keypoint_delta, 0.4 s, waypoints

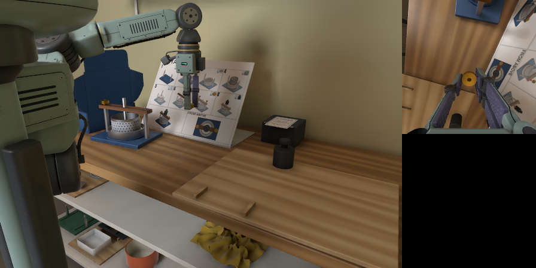R -36 199 870, 0 100 0, 27 0 96, 27. Base. Camera 356, 0 33 94, 100 0 0

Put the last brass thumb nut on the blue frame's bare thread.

R385482555512500508487500491 B500500500
